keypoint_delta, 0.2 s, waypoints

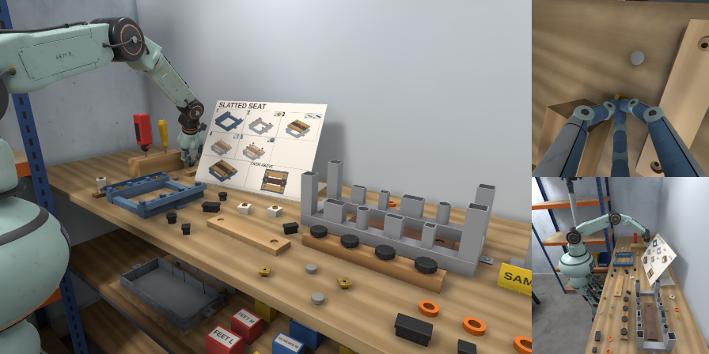R -307 325 1246, -17 88 44, 55 46 -70, 0, tips 0 -8 147, 6 3 147, -6 3 147. Base. Camera 354, 0 30 95, 100 2 0

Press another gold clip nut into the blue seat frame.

R502481494501501500501501499t500503498i497498497m502499498 B499500500
